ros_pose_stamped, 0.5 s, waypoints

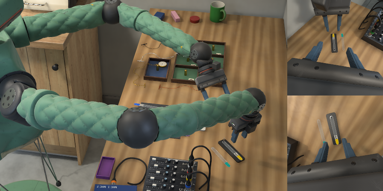R 779 -608 102, 0 18 -98, 100 5 1, 40. L 773 -477 175, -2 -75 -66, -97 18 -18, 69. Camera -141 -1602 1353, 36 69 -63, 89 -46 0
right_pose: {position: {x: 0.7794, y: -0.6076, z: 0.1020}, orientation: {x: -0.688, y: -0.721, z: -0.063, w: 0.062}}
right_gripper: {position: 0.0400}
left_pose: {position: {x: 0.7726, y: -0.4765, z: 0.1748}, orientation: {x: 0.555, y: -0.721, z: 0.324, w: 0.259}}
left_gripper: {position: 0.0688}

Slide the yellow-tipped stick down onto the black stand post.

right_pose: {position: {x: 0.7801, y: -0.6090, z: 0.1141}, orientation: {x: -0.687, y: -0.720, z: -0.065, w: 0.069}}
left_pose: {position: {x: 0.7731, y: -0.4742, z: 0.1771}, orientation: {x: 0.554, y: -0.722, z: 0.323, w: 0.260}}
